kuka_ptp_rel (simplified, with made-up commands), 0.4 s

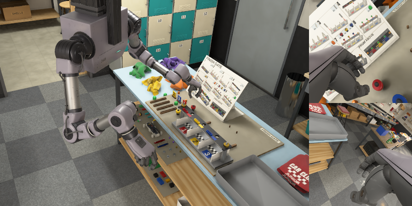R joints 9 18 125 16 -96 10, 481 -330 324, 0 0 -100, 100 0 0, 43, tips 15 18 124, 23 76 125, 5 76 125, -11 40 65, -27 38 59. L joints -24 37 102 -1 -59 72, 342 529 123, 0 0 -100, -64 -77 0, 28, tips 15 -25 124, 22 -68 126, 5 -68 125, -11 -40 66, -27 -37 59. Torso joints 783. Base. Camera 907 -1070 1203, -39 73 -57, 87 50 4

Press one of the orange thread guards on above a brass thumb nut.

R: GRIP(42.3)
L: PTP_REL {A1 -3.73, A2 1.76, A3 -6.67, A4 -1.97, A5 -1.98, A6 19.26}
L: GRIP(28.1)
